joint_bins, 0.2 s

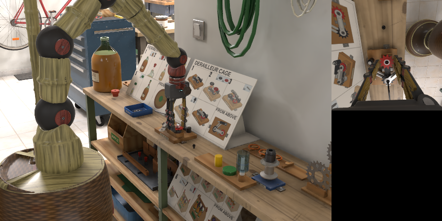R joints -28 6 33 96 -1 45 -82, 493 238 67, 0 -1 -100, -94 -34 0, 46. Torso joints 59. Base. Camera 155 -1301 708, 17 92 -35, 98 -19 -1

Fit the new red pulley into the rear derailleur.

128 127 128 129 128 128 128 71 128 128 128 128
